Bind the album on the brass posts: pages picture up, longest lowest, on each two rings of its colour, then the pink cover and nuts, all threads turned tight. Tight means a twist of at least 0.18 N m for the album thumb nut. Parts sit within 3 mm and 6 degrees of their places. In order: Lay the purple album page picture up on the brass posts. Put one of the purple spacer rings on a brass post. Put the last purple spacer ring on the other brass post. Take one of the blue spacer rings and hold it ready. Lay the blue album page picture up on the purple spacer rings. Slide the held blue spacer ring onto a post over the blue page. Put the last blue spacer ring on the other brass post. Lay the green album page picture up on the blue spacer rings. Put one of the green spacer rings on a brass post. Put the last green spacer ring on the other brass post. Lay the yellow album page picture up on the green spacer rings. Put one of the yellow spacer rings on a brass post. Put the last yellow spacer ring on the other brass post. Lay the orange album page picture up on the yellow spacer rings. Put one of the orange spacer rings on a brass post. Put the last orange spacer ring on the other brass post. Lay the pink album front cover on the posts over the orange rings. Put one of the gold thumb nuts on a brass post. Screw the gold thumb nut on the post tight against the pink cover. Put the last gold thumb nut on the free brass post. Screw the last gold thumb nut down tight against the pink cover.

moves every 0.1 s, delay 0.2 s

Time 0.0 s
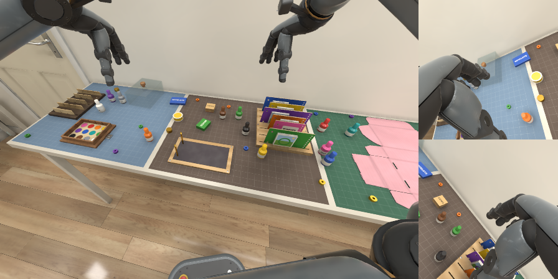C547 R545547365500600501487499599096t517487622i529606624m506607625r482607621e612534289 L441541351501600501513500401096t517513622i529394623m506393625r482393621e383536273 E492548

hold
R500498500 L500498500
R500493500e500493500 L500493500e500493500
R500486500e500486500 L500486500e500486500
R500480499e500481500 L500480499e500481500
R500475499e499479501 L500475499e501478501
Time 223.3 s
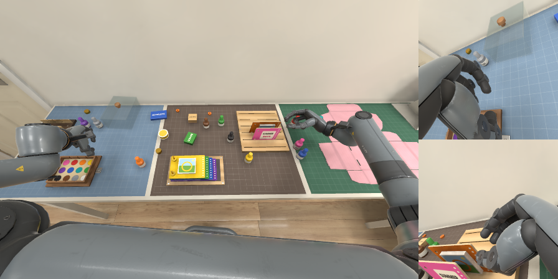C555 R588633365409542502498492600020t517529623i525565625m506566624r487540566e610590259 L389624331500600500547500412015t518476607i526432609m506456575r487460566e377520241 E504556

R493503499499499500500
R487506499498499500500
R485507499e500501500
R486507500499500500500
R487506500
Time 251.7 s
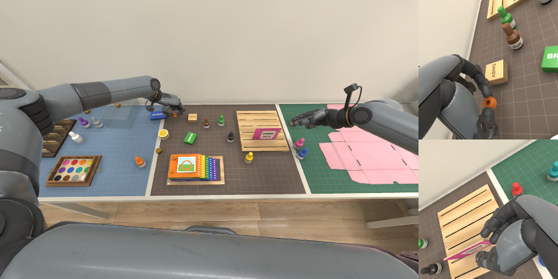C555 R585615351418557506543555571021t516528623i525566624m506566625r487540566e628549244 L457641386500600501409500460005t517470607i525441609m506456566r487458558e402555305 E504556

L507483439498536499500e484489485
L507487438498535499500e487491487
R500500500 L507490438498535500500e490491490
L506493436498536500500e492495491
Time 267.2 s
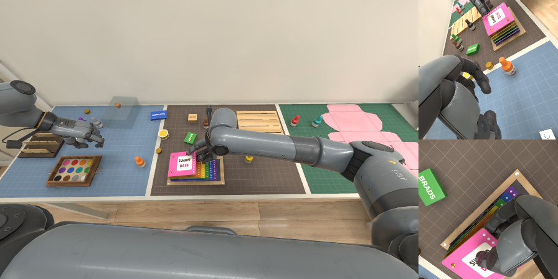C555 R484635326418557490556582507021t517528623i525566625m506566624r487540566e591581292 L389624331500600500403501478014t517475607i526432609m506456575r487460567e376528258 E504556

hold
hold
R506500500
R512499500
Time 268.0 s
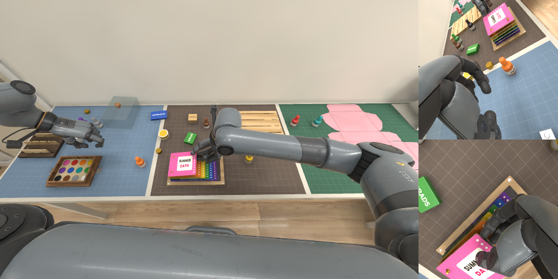C555 R489634327418557491557582506021t517528623i525566625m506566624r487540567e594580290 L389624331501600500403501478014t517475607i526432609m506456575r487460567e376528257 E504556

R536481508508487493500e522473496
R550489511511480490500e527469491
R558493513513477488500e528470485
R559494513514477488500e527473480
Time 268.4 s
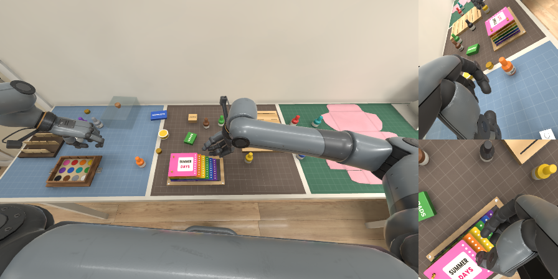C555 R503627329424564485561577521021t517528623i525566625m506566624r487540567e602573288 L389624331501600500403501478014t517475607i526432609m506456575r487460567e376528258 E504556

R559494512514477488500e526472477
R558495511514477487500e524472475
R557495511514476487500
R557495512514476488500
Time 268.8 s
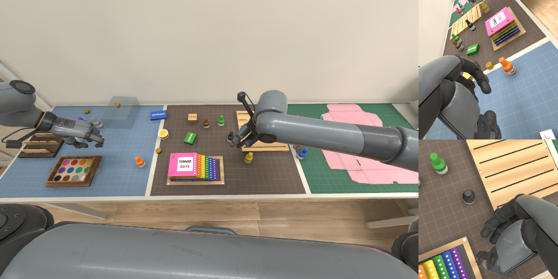C555 R529624334444580477559558556021t517528623i525566625m506566624r487540567e614560280 L389624331501600500403501478014t517475607i526432609m506456575r487460567e375527257 E504556

R558495512514477488500
R559494511514477487500
R559494510514477487500
R558495510514477488500
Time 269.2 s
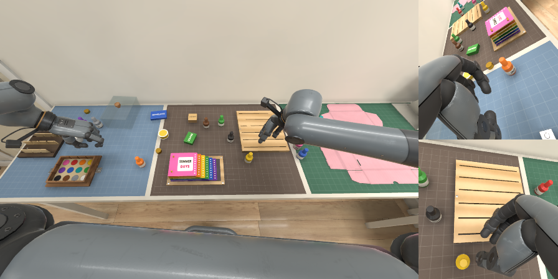C555 R551623338465591478545537581021t517528623i525566625m506566624r487540567e622549267 L389624331501600500403501478014t517475607i526432609m506456575r487460567e376527257 E504556

R557496510514477488500
R554496509513478489500
R544497507511483491500
R530498504508488493500
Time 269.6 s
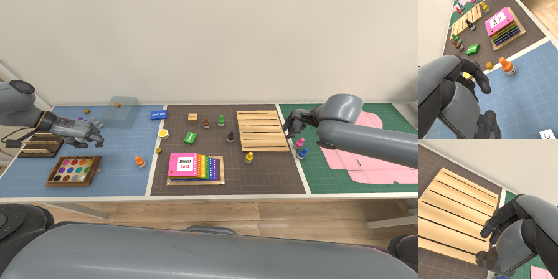C555 R580620344491599491515510598021t517528623i525566625m506566624r487540567e626539253 L389624331501600500403501478014t517475607i526432609m506456575r487460567e376527257 E504556

R515499502
R505499501501498499500
R500500501500500500500
hold
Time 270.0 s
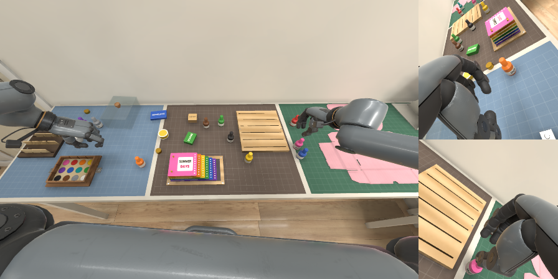C555 R592620346500600500500500600021t517528623i525566625m506566624r487540567e627534246 L389624331500600500403501478014t517475607i526432609m506456575r487460567e375527257 E504556

R500500499
B500500497
B500500490
R500500500 B500500480
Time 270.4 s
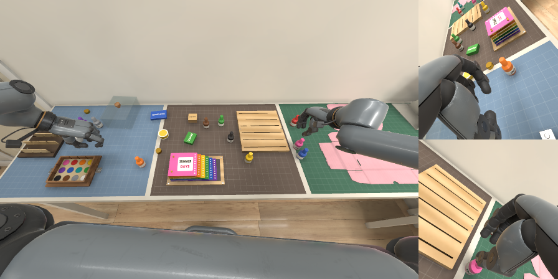C555 R592620345500600500500500600021t517528623i525566625m506566624r487540567e627534246 L389624331500600500403501478014t517475607i526432609m506456575r487460567e375527257 E504556

R501500500 L501500501 B500500470
B500500463
B500500457
R501500499 L501499500 B500500451
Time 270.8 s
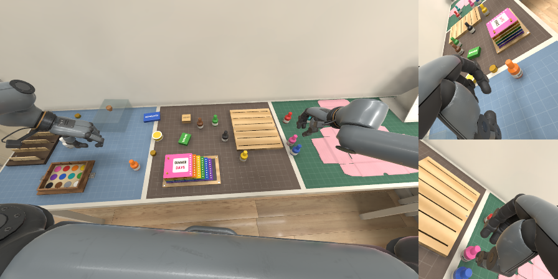C555 R592619345500600499500501600021t517528623i525566625m506566624r487540567e627534248 L389624332501600500403501478014t517475607i526432609m506456575r487460567e375527256 E504556

B500500445
B500500439
R501500500 L501500500 B500500433
B500500428
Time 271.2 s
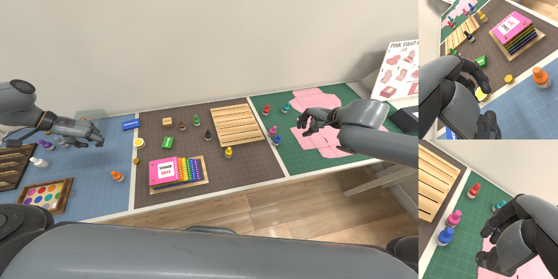C555 R592619345500600500500500600021t517528623i525566625m506566624r487540567e626534249 L390624332501600500403501478014t517475607i526432609m506456575r487460567e375528255 E504556

B500500424
R501500499 B500500421
B500500418
L500500500 B500500416
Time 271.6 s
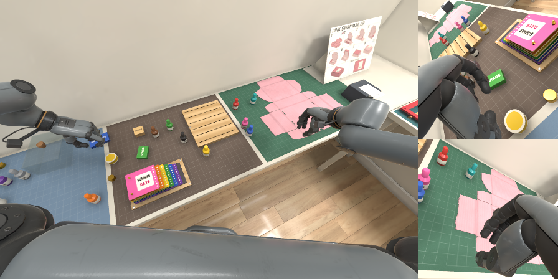C555 R592620345500600499500501600021t517528623i525566625m506566624r487540567e626534249 L390624332501600500403501478014t517475607i526432609m506456575r487460567e375528254 E504556

B500500415
B500500415
B500500416
B500500417
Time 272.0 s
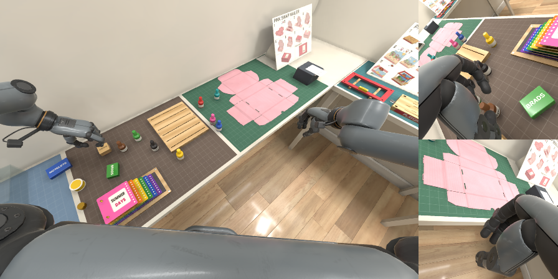C555 R592620345500600499500501600021t517528623i525566625m506566624r487540567e626534250 L390624332501600500403501478014t517475607i526432609m506456575r487460567e374528254 E504556

B500500419
B500500421
B500500425
B500500429
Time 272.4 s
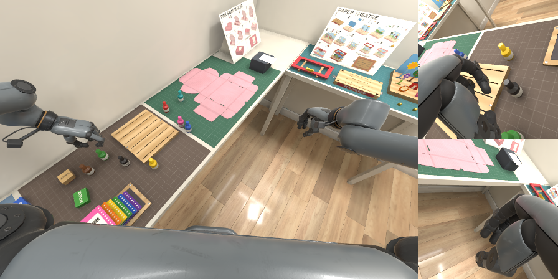C555 R592620345500600499500501600021t517528623i525566625m506566624r487540567e627534246 L390624332501600500403501478014t517475607i526432609m506456575r487460567e375528258 E504556

B500500435
B500500441
R499500500 B500500447
B500500453
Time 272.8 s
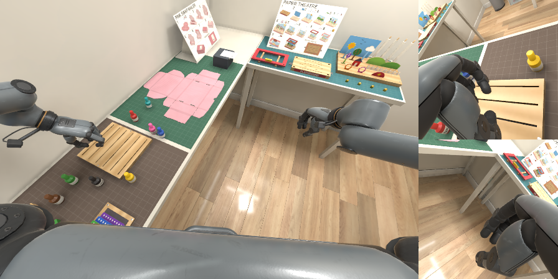C555 R592620345500600500500500600021t517528623i525566625m506566624r487540567e626534248 L390624332500600500403500478014t517475607i526432609m506456575r487460567e375528255 E504556

L499500499 B500500460
R499499500 B500500468
B500500475
R499499501 B500500483
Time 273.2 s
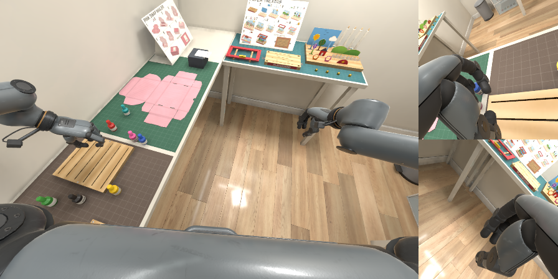C555 R592620345500600500500500600021t517528623i525566625m506566624r487540567e626534247 L389624332500600500403500478014t517475607i526432609m506456575r487460567e375528256 E504556

R499500501 L499500499 B500500491
B497500498
B490500501
B479500501
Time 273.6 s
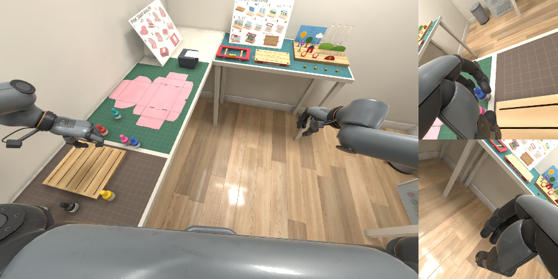C555 R592620346500600500500500600021t517528623i525566625m506566624r487540567e627534246 L389624331500600500403500478014t517475607i526432609m506456575r487460567e375527257 E504556

B467500500
B457500500
B449500500
B442500500
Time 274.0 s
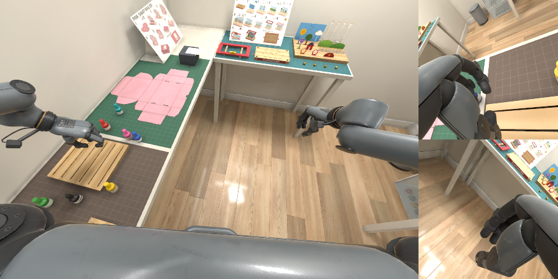C555 R592620345500600499500501600021t517528623i525566625m506566624r487540567e627534245 L389624331500600500403500478014t517475607i526432609m506456575r487460567e375527256 E504556

B437500499
B435500499
B434500499
B434500500
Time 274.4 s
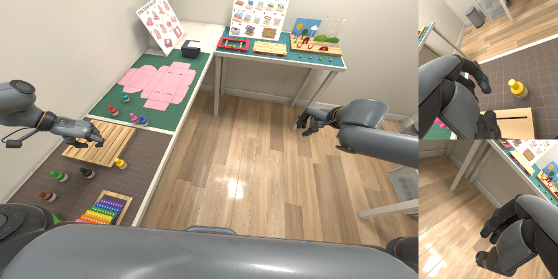C555 R592620345500600499500501600021t517528623i525566625m506566624r487540567e627534249 L389624331501600500403501478014t517475607i526432609m506456575r487460567e376527261 E504556

B437500500
B442500500
B449500500
B457500500
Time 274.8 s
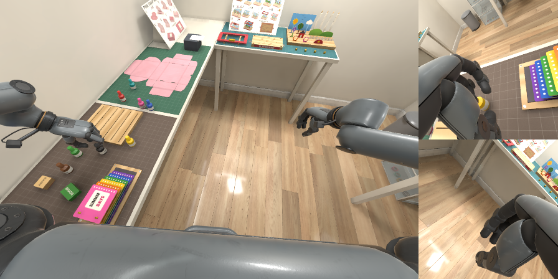C555 R592619346500600500500500600021t517528623i525566625m506566624r487540567e627534250 L389624332500600501403501478014t517475607i526432609m506456575r487460567e376528261 E504556

R500501502 B468500500
B478500500
B490500500
B498500503
